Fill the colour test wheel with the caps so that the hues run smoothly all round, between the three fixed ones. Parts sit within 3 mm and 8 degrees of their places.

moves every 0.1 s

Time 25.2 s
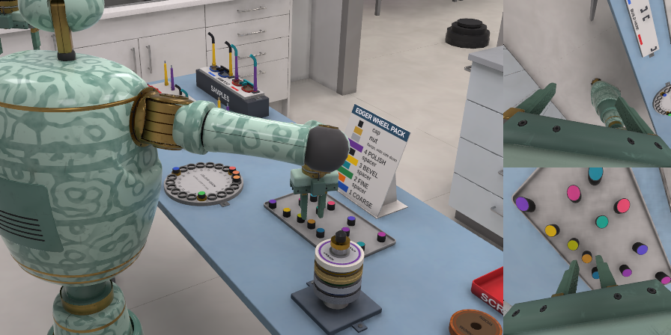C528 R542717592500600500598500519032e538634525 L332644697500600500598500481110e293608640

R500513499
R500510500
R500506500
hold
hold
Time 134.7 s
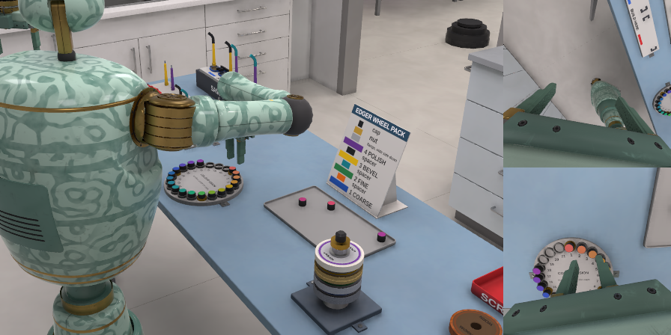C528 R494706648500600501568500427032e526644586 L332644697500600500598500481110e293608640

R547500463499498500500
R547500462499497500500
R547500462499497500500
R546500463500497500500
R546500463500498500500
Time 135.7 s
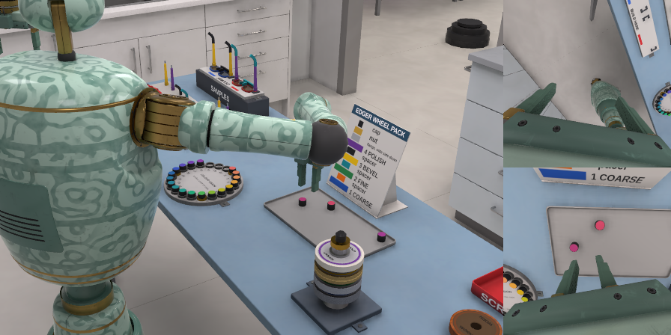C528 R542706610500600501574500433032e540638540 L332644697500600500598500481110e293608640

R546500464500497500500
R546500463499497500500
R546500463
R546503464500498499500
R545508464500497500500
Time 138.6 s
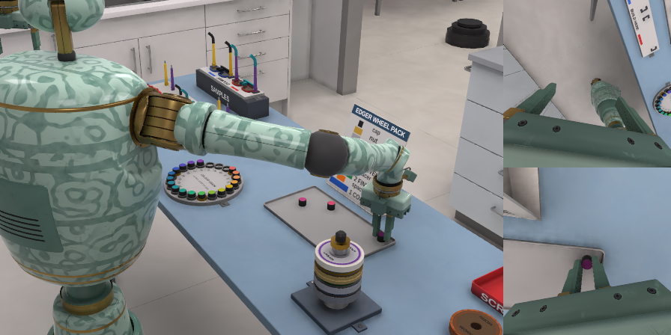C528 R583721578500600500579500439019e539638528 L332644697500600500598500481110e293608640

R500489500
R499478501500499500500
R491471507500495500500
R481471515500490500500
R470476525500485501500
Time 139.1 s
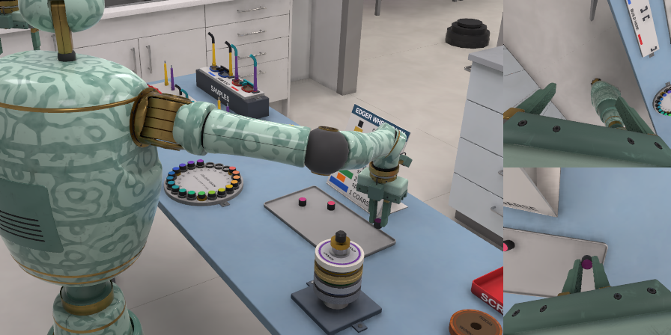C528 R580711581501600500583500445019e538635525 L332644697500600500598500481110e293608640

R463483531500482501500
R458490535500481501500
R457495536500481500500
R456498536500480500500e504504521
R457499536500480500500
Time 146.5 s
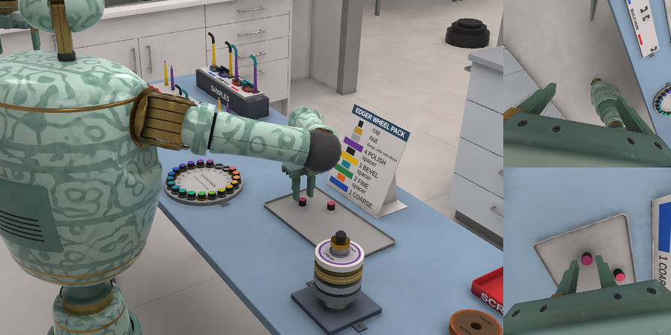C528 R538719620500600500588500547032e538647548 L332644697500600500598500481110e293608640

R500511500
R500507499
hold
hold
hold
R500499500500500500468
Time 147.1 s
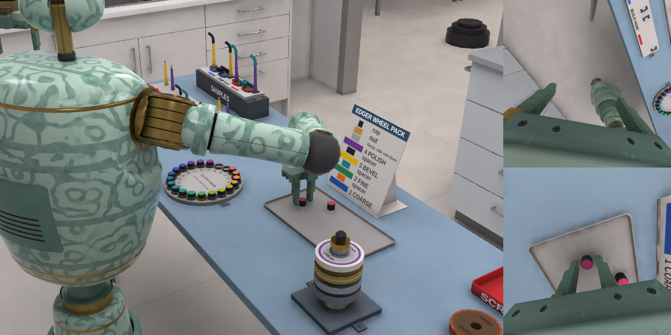C528 R538721620500600500588500547032e538648549 L332644697500600500598500481110e293608640

hold
hold
hold
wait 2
R500489499
R498478501500499500500
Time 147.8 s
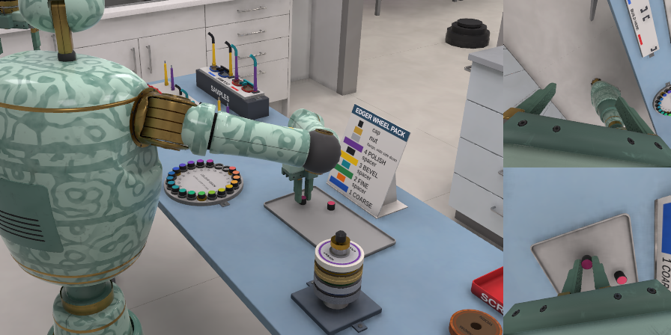C528 R538718620500600501588500547019e538648549 L332644697500600500598500481110e293608640

R491471508500497500500
R480471516500495500500
R469476525499494500500
R462483532499492500500
R457490536500491500500
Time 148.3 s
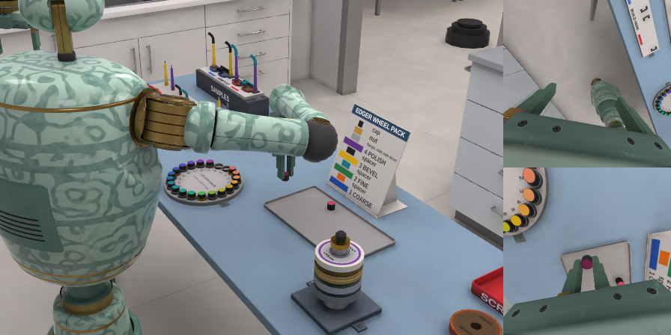C528 R524707631500600500583500556019e538645558 L332644697500600500598500481110e293608640

R456495537500491500500
R456498537500491500500
R456499537501491500500
R456500537501491500500
R456502537501491501500
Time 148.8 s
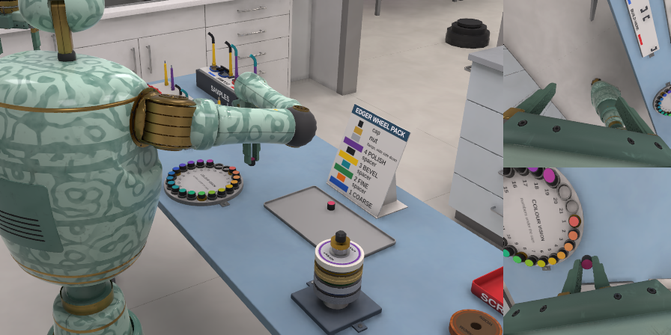C528 R500706651500600500572500569019e528648581 L332644697500600500598500481110e293608640

R456505537501491501500
R457508536501491500500
R462511531500491500500
R469513525501492500500
R479512518501494500500
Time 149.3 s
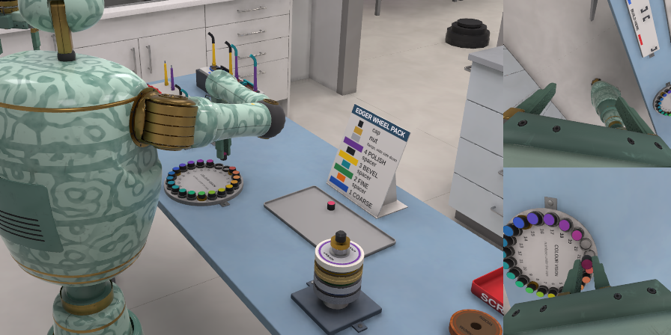C528 R481711667500600500561500579019e512652600 L332644697500600500598500481110e293608640

R488509511501496500500
R495505505
hold
hold
hold
R500504499
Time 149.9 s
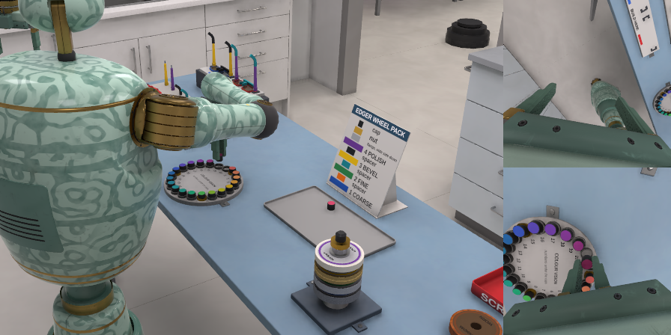C528 R479713669500600500559500581019e508653603 L332644697500600500598500481110e293608640

R499509499
R499511500
R500510500
R500509499
R500508499
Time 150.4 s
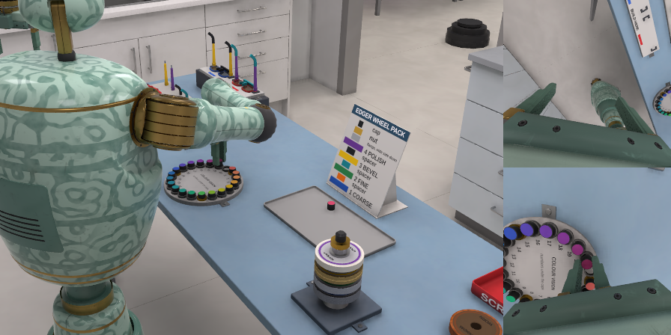C528 R479718669500600500559500581019e506656603 L332644697500600500598500481110e293608640

hold
R501502499
hold
hold
R501500499500500500513
hold
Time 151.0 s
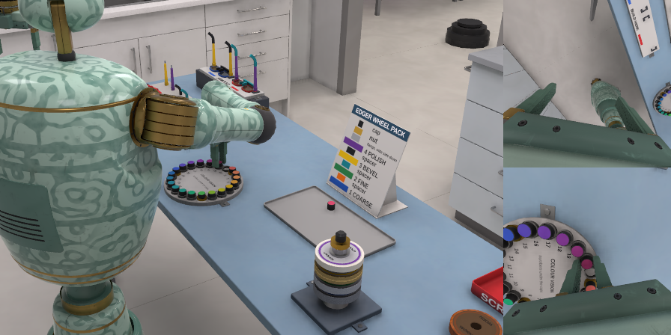C528 R479719669500600500559500581033e506657602 L332644697500600500598500481110e293608640

hold
hold
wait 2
R500489500
R501479498
R510473493500505500500
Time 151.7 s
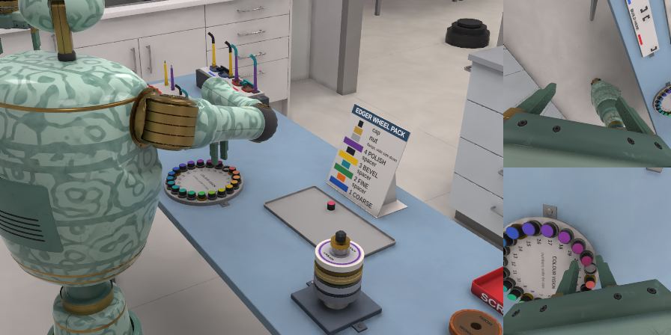C528 R479715669500600500559500581032e508655602 L332644697500600500598500481110e293608640

R521475485500510500500
R533480477500515500500
R540486471499517500500
R544492468499519500500
R545496468499520500500
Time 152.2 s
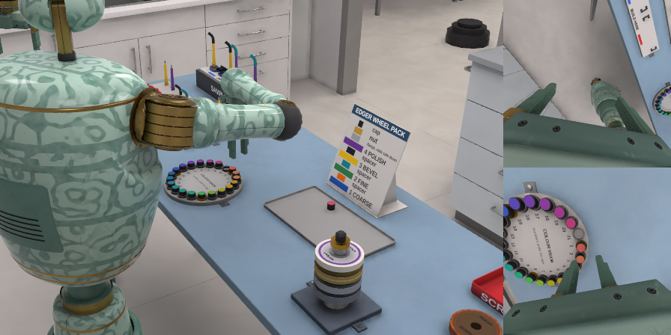C528 R496706658500600501578499563032e523649590 L332644697500600500598500481110e293608640

R545499467499520500500
R545499468500520500500
R545500468500519500500
R545500468499519500500
R544500468499519500500
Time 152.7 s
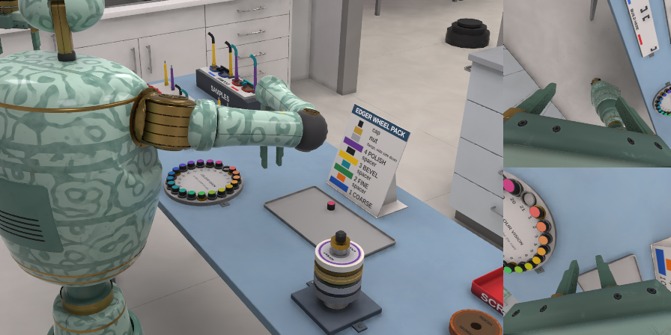C528 R519706641500600500595500532032e534646570 L332644697500600500598500481110e293608640

R544500468500520500500
R544501468500520500500
R545503468500519500500
R544508469499519500500
R542513470499519500500
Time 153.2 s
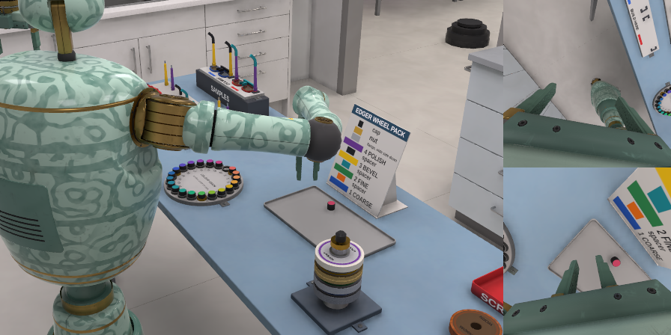C528 R542708624499600500600501497032e539643552 L332644697500600500598500481110e293608640

R536516474500518499500
R529517479500517499500
R520514486500513500500
R512510491500508500500
R505505496500504499500
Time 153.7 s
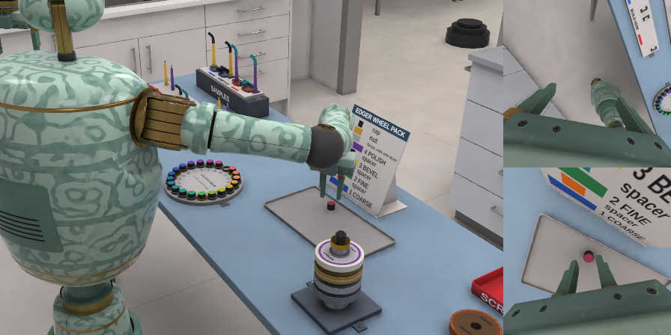C528 R556715615499600500596501471032e539644546 L332644697500600500598500481110e293608640

hold
R500500500
hold
R500501500
R499505500
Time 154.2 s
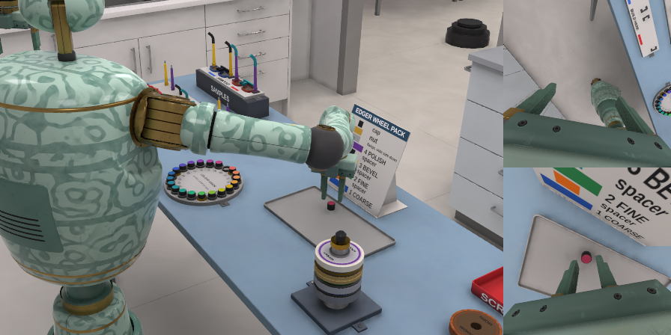C528 R557716614500600500595500470032e539644546 L332644697500600500598500481110e293608640

R499511501
R499513501
R500511500
R500506499
hold
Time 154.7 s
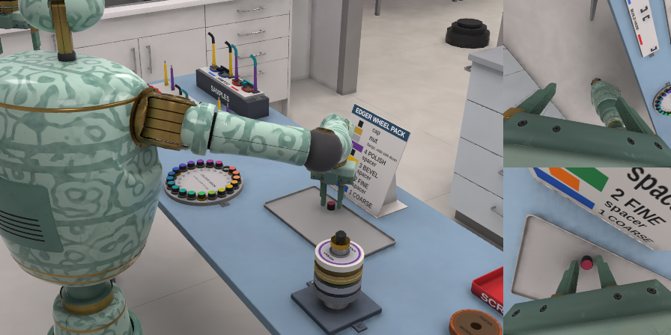C528 R556721615500600500595500470032e539646547 L332644697500600500598500481110e293608640

hold
hold
R500500500500500501468
hold
R500499500500500500500
hold
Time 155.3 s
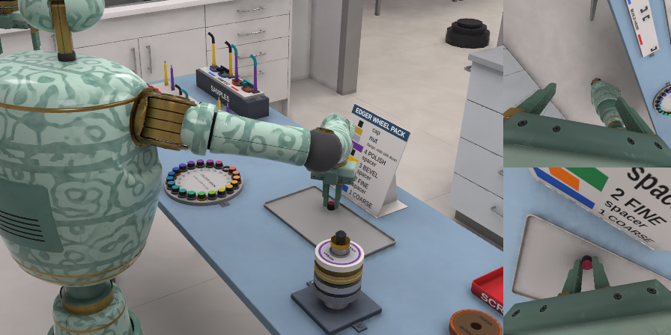C528 R556721615500600500595500470019e539646547 L332644697500600500598500481110e293608640

hold
hold
R500489499
R498479501
R490471507500496500500
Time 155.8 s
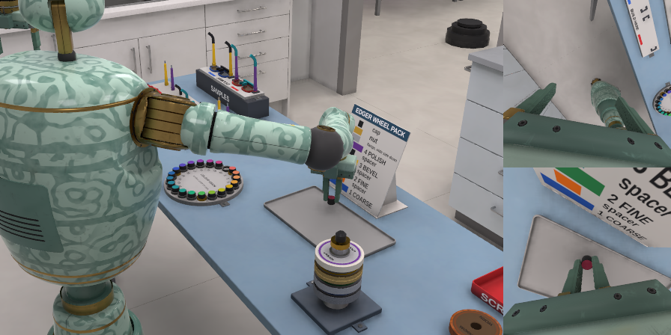C528 R556716615500600500595500470019e539645546 L332644697500600500598500481110e293608640

R479471514500491500500
R468475522500487500500e500493513
R459482529500485500500e499495523
R455490532500484500500e497500529
R454496532500483501500e494506532
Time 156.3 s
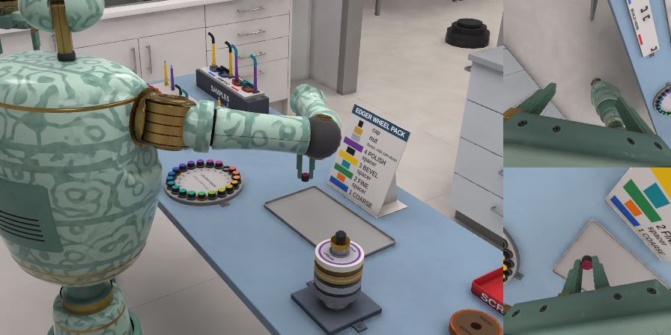C528 R537706629501600500600499495019e539642555 L332644697500600500598500481110e293608640

R453498532500483501500
R453499533500483500500
R453500533500483500500
R453500533500483500500
R453501533501484500500
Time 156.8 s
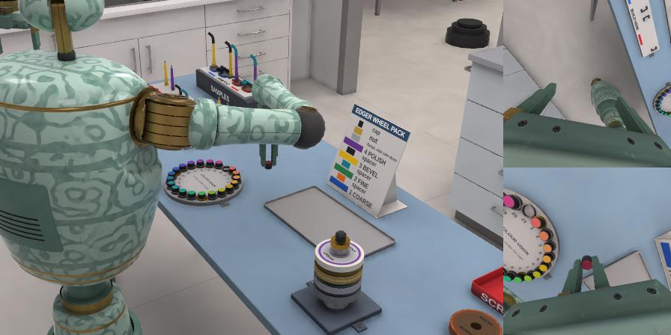C528 R512706646500600500597500526019e532646574 L332644697500600500598500481110e293608640

R454501532501484500500
R454504532501483501500
R455508531500483501500
R460512527500484500500
R468513522501486500500
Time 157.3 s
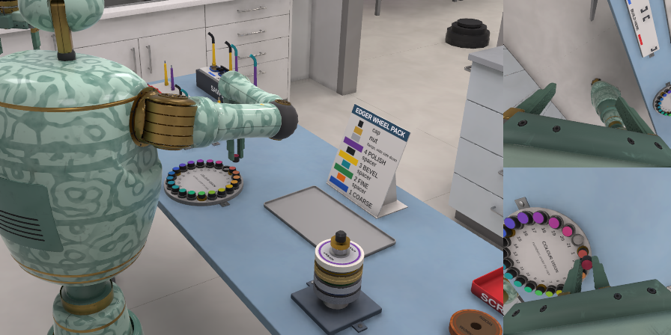C528 R490710662500600499585500553019e519650594 L332644697500600500598500481110e293608640

R478511516501489500500
R486508509501493500500
R494505504
R498502501500499500500
hold
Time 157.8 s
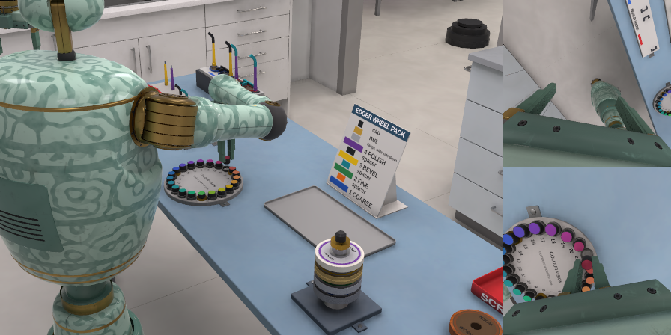C528 R484713666500600500580500560019e513652599 L332644697500600500598500481110e293608640

hold
R501504499
R501509500
R500511500
R499510500
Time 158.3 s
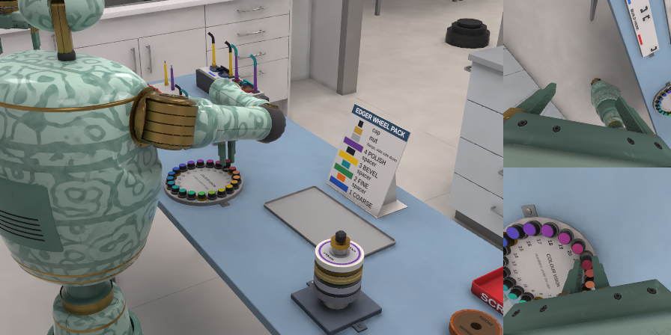C528 R485717666500600500580500560019e512654599 L332644697500600500598500481110e293608640

R500509499
R500508499
hold
hold
R501500499
hold
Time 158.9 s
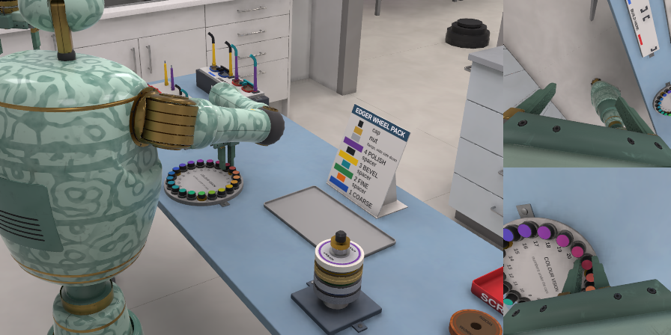C528 R484719666500600500580500560019e511656599 L332644697500600500598500481110e293608640

R501500499500500500513
hold
hold
hold
hold
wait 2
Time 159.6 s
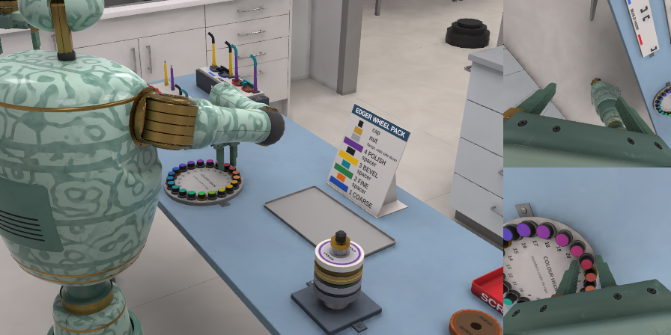C528 R485720666500600500580500560032e511656598 L332644697500600500598500481110e293608640

R500489500
R500480500
R500483500
R500494499
hold
hold
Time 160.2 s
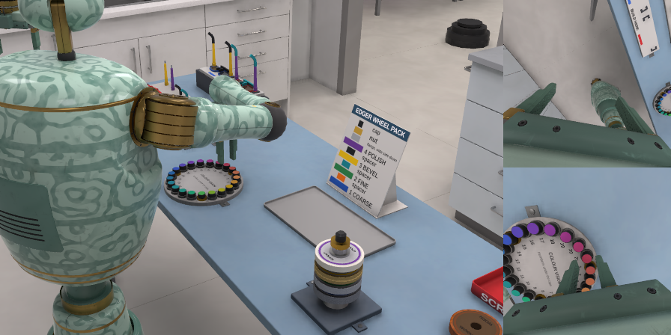C528 R485714666500600500580500560032e512653599 L332644697500600500598500481110e293608640

R496490494500500500540
R491479487500500500540
R486468480500500499540
R483463476500500500538
R482460475
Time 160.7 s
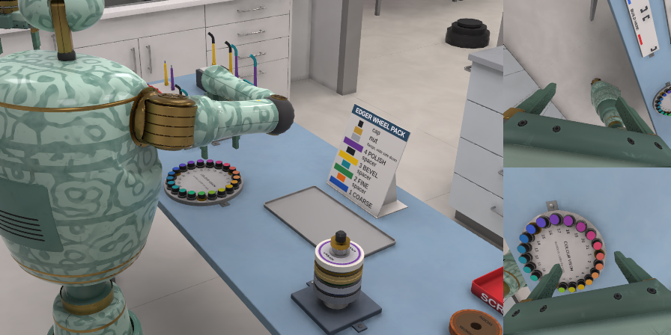C528 R479703659500600501580499560110e517647596 L332644697500600500598500481110e293608640

R482460475
R483463476
R485467479
R488473483
R492481488499500500500
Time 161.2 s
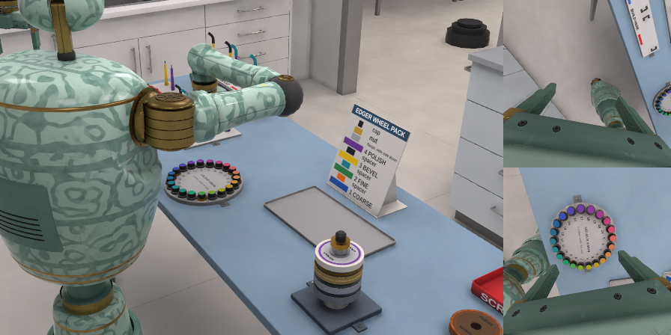C528 R471685648500600501580499560110e522634595 L332644697500600500598500481110e293608640

R496490493
hold
hold
hold
hold
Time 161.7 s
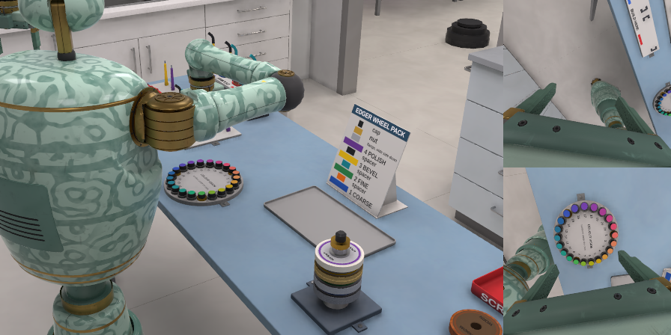C528 R470682646500600500580500560110e522632595 L332644697500600500598500481110e293608640

hold
hold
hold
hold
hold
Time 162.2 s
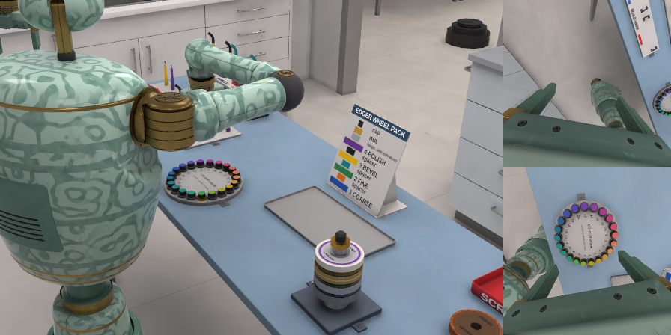C528 R470682646500600500580500560110e522632595 L332644697500600500598500481110e293608640

done
